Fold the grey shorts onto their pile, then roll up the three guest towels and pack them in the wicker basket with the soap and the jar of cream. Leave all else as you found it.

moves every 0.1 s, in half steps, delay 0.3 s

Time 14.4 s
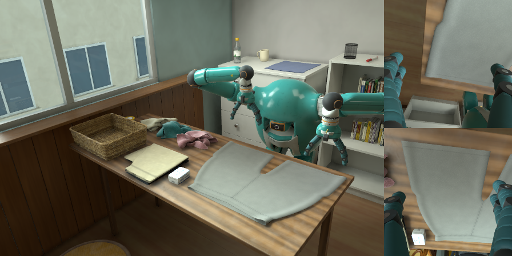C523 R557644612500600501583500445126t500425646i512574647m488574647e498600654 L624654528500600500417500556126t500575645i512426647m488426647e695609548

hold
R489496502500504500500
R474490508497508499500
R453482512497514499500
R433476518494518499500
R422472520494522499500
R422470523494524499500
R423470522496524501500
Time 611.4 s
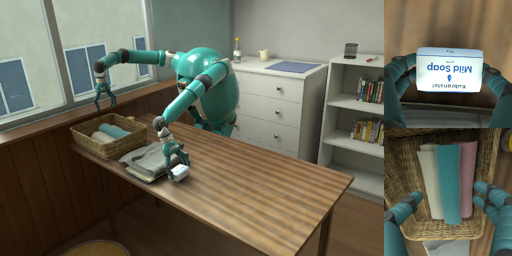C523 R364642685499600496574503567077t500452645i512546647m488546647e381583761 L472678561530592476438500422087t500554645i512450647m488451647e507594621

R519502492492524498500e498492508 L470430513500532500500
R519502492492526496500 L462436515500534500500
R519502492492526496500 L458444516500534500500
R519502492493524497500 L453458516499532498500
R519502492492524498500 L454470518499532498500
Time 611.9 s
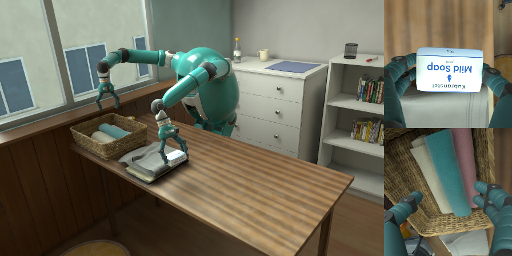C523 R369643683500599489588505548077t500452645i512546647m488546647e381582764 L466659563523592469421499439087t500554645i512450647m488451647e512579621

R519502492491526497500 L453482519500532500500
R519502492492526496500 L451486520500530500500
R519502492492524496500 L446486523498530501500
R519502492493524497500 L442488524498530501500
R517502493493524497500e501492504 L438490526500530500500
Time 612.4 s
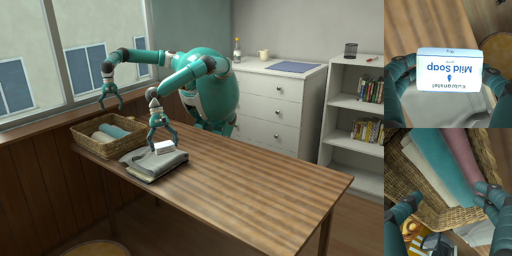C523 R374643681500598482597505525077t500452645i512546647m488546647e380582766 L454650568513592463406500466087t500554645i512450647m488451647e510575623

R519502492493524497500 L435490528500530500500
R519502492491526497500 L432492531498530501500
R519502492491526497500 L427492531498532501500
R519502492492524496500 L422496534499532498500
R519502492493524497500 L422496534499528498500
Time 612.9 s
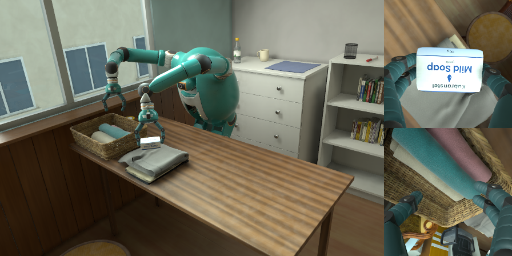C523 R379644679497597476600503502077t500452645i512546647m488546647e380581768 L437648575502592460400499493087t500554645i512450647m488451647e503575626

R514502493494520499500 L435498528498524501500
R511500495494514499500 L454498521498518501500
L476498511
R503500501499502498500
L500500500501500502500
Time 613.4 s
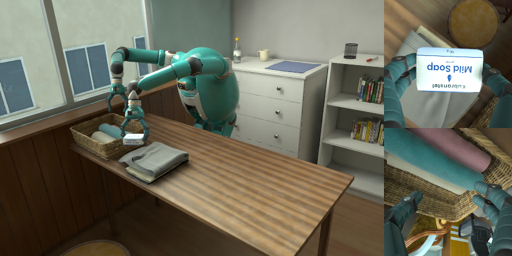C523 R383644677494595470598500480077t500452645i512546647m488546647e380581768 L418647584492591460402500519087t500554645i512450647m488451647e492578631

L502500499e501492502
hold
hold
B500500499
B499502492
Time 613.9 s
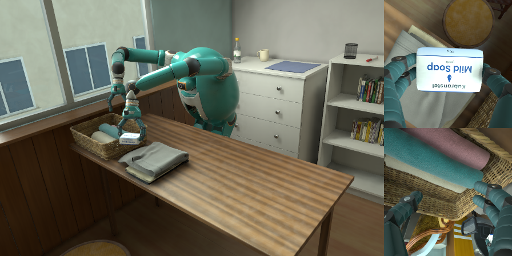C523 R384644676494595470598500478077t500452645i512546647m488546647e380581768 L417647585491591460402499521087t500554645i512450647m488451647e491578632

B497506480
B494512465
B492516451
B490519440
B489522432
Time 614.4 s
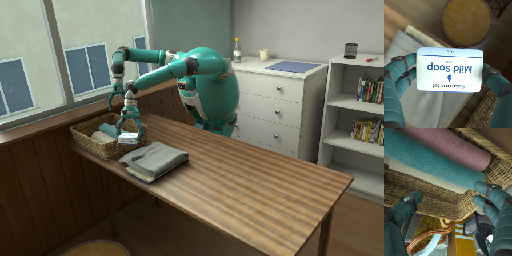C523 R383644681493595470597499475077t500452645i512546647m488546647e384581774 L411647588489591461403499525087t500554645i512450647m488451647e487578632

B489524428
B489524426
R501500497 B490523428
B490521434
B491518442
